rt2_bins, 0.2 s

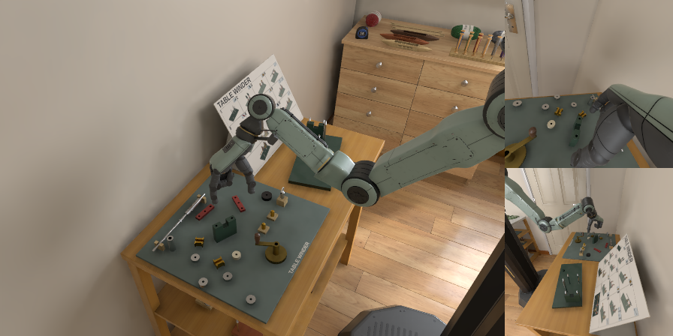R 671 28 165, -17 19 -97, 77 64 -1, 61, tips 19 2 149, 19 110 150, 8 52 89, -14 49 80. Base. Camera 332 761 976, 26 -70 -66, -94 -34 -2

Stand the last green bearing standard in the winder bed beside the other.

0 141 136 118 135 134 151 120 128 128 128 128 128 128 128 128 128 128 128 128 128 128 128
